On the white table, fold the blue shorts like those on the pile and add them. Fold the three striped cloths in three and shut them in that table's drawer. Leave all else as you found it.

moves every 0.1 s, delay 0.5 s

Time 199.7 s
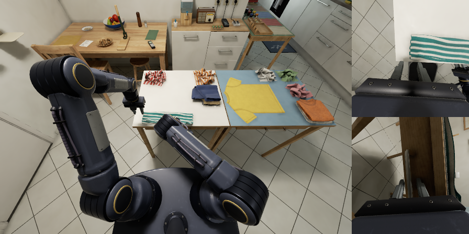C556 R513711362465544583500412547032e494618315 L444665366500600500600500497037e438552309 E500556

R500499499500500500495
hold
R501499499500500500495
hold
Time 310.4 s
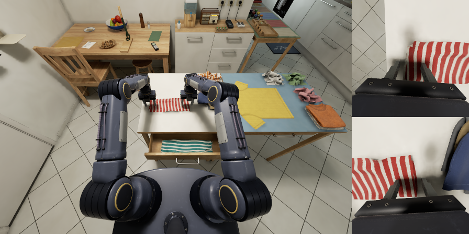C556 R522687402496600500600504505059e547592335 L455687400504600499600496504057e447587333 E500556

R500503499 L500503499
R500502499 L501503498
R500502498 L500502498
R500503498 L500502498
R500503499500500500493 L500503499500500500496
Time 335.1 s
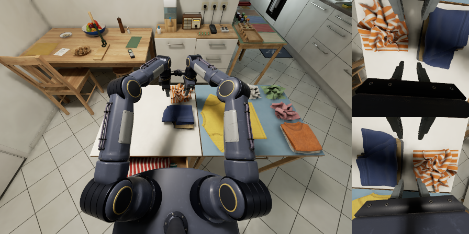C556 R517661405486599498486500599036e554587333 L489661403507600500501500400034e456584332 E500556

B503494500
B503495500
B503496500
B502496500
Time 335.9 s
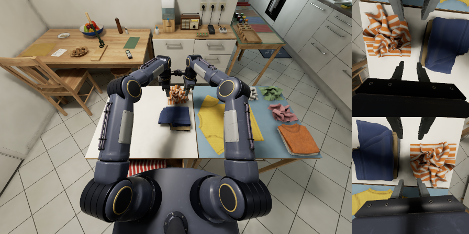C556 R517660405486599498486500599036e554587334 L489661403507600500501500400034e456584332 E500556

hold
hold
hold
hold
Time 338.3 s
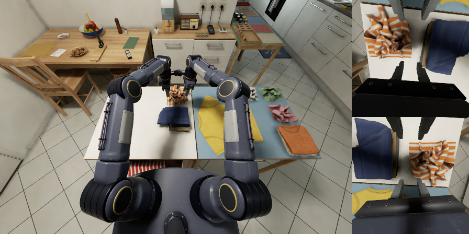C556 R518661405486599498486500599036e554587334 L489661403507600500501500400034e457584332 E500556

R500520495501498498500 L501519498
R500518497 L501516499
R500516498501500499500 L501513500501500500500
R501514499501500499500 L500512499
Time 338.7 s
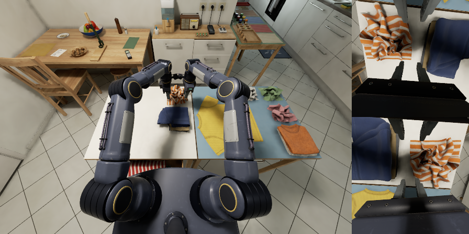C556 R518667404488599499484499599019e554587334 L490667403507600501501501400034e457586333 E500556

R500513499 L500510499
R500513498 L500509499
R500512499 L500508500
R500510499501500499497 L500507500
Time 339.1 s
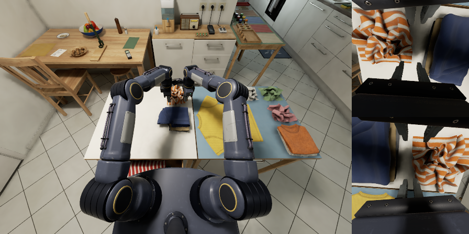C556 R517675402491600500482498598014e554590335 L490675403507600502502502400034e457588334 E500556

R500509499 L500507499
R499507499500500499500 L500506499
R500505501500500500503 L499506499
R499503502500500500509 L500506499
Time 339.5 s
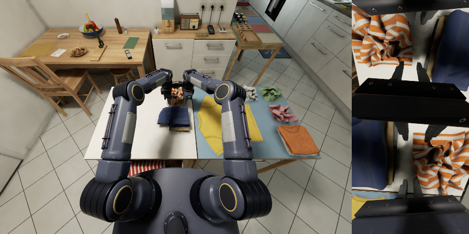C556 R517681402492600501482498598014e553593336 L490680403507600503502503400034e457591335 E500556

R500503502 L500506499
R499503502500500500513 L500505499
R500502503 L499504499
R499501504500500500503 L500502498
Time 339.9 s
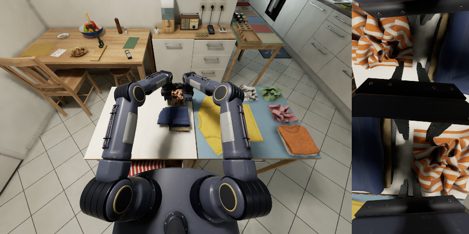C556 R517685402493600501482497598011e553595336 L490683404507600503502503400034e458593335 E500556

R499500504 L500501498
R499500503 L500501499
R499499503
R499499503500500500505
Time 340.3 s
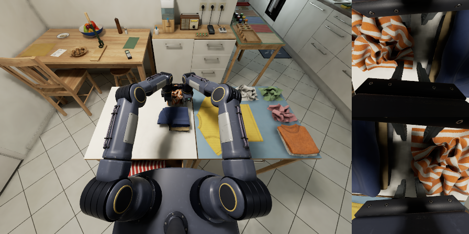C556 R517687404493600501482498598024e551598337 L490686404507600503502503400034e458595336 E500556

R499499503 L500500498
R499499502501500500503
R499499502
L500499499
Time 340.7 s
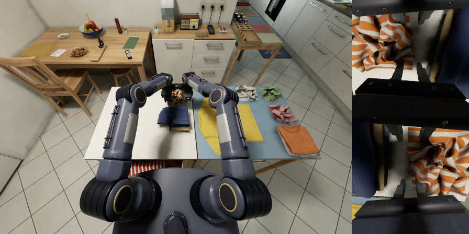C556 R517687406493600501482498598027e550601337 L490687404507600503502503400034e458596336 E500556

R500500500
hold
hold
hold
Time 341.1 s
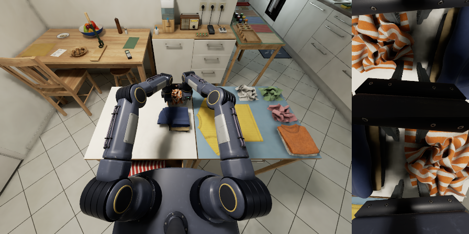C556 R517688408492600501482498598035e548603337 L490687404507600503502503400034e458596336 E500556

hold
hold
hold
L500499498
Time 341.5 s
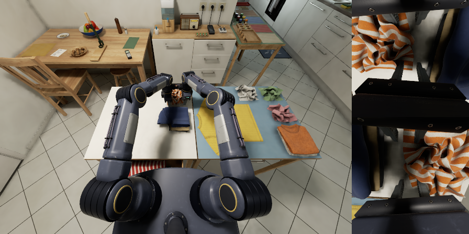C556 R516688408493600501482497598035e548604338 L490687404507600503502503400034e458596336 E500556

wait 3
L500500499
R500501498 L500501499
R500502498 L500502499
R500503499 L500502499
R500503499 L500503499
R499503498 L500503499
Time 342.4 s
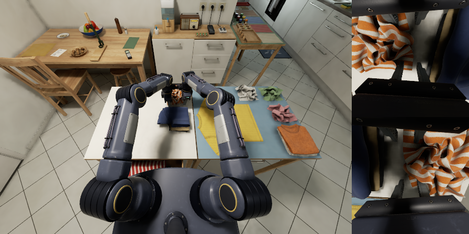C556 R516688408493600502482497598035e548604338 L490687403507600503502503400034e458596336 E500556

R499503498 L500502499
R499504498 L500502499
R500503498499500500495 L500503499500500500495
hold
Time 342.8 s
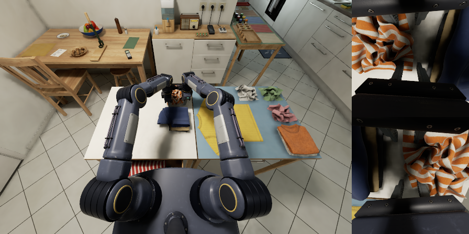C556 R516689408493600502482497598035e548604338 L490688404507600503502503400034e458596336 E500556

hold
hold
hold
L500502497
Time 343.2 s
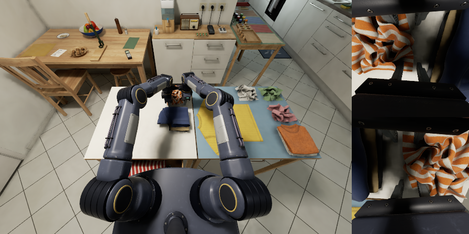C556 R516689409493600502482497598035e547605338 L490689404507600503502503400034e459597337 E500556

R499503498500500500494 L500502498499500500495
R499503499 L500502499500500500500
R499503500500500500495 L500502500500500500495
R499503501 L500502501
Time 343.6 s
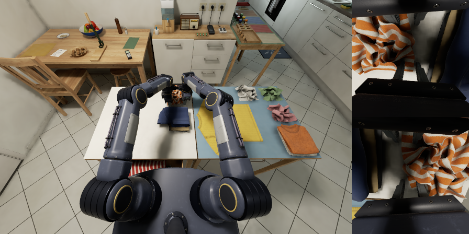C556 R516689409493600502482497598030e547605338 L490689404507600504502503400029e459597336 E500556

R499503501500499500495 L500502502500500500495
R499502501 L500502502501500500500
R500503501501500500493 L500502502501500500492
R500503501501500501493 L500502501501500500492
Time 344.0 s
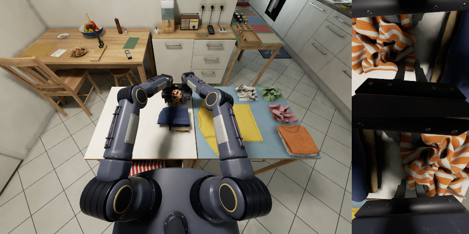C556 R516689409493600503483496598019e547605338 L490689405507600504502504400020e459597336 E500556

R500503501500500500495 L499503502
R499503502500500500500 L499503503
R499503502 L499503503
hold
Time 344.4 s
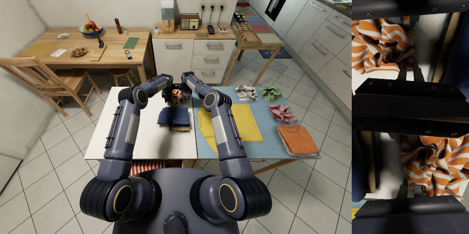C556 R516689411493600503482496598008e546607338 L491689406507600505503505400010e459598337 E500556

hold
hold
L500502498
hold
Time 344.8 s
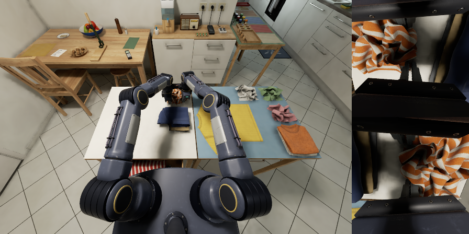C556 R516689412493600504482495598001e545608338 L490689407507600506503505400007e460599337 E500556

hold
hold
hold
hold
hold
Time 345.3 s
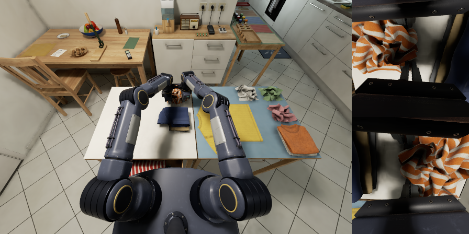C556 R516689412493600504482495598001e544609338 L490688408507600506503505400007e460600337 E500556

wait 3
L500501499
hold
hold
L500499498499500500505
L499499497498501499509
R500502498 L499499496498501499500
L499498496498501500506
L500497497498500500500
L500499499499500500504
L500500501
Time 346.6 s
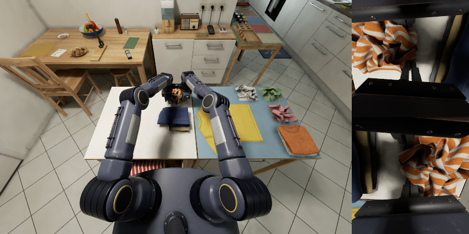C556 R516689412493600504482495598001e544609338 L490688407506600505503504400007e460600337 E500556

L500500501500500500503
L500499501
L499499501500500500504
L499500501
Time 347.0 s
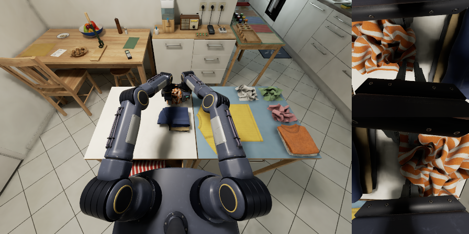C556 R516689412493600504482495598001e544609338 L490688406507600502502501400024e460600337 E500556

L500500500499500500500
L500499500
hold
hold
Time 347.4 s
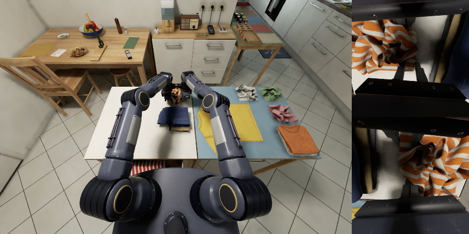C556 R516689412493600504482495598001e544609338 L490688407507600501502501400031e460602337 E500556

hold
L500500499
L500502499
L500503498
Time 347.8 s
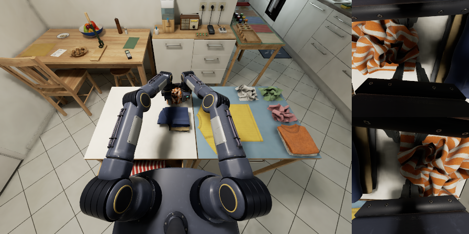C556 R516689412493600504482495598001e544609338 L490688408507600500502500400031e461604337 E500556

L500503498
L500502498
L500503498
L500503498500500500496
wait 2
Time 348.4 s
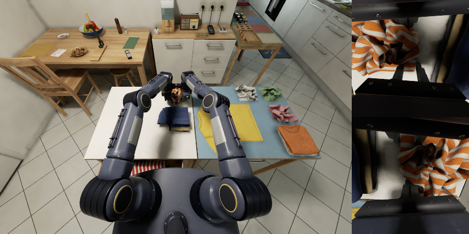C556 R516689412493600504482495598001e544609338 L490689408507600500502500400031e461605337 E500556

L500502498
hold
hold
hold
L500503498
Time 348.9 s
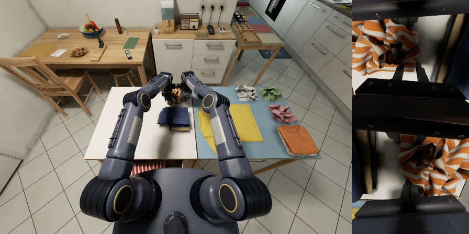C556 R516689412493600504482495598001e544609338 L490689408507600501502501400031e461605337 E500556

hold
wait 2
L500502498
L500502498500500500496
L500502499
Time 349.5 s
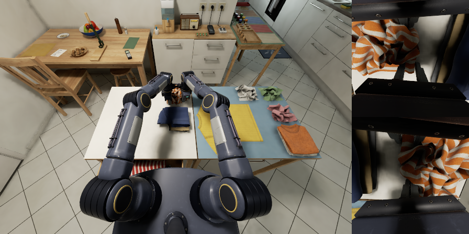C556 R516689412493600504482495598001e544609338 L490689408507600501502501400027e461605337 E500556

L500503500500500500492
L500503501
L500502500500500500496
L500502501
L499503500500500500493
L500503501500500500493
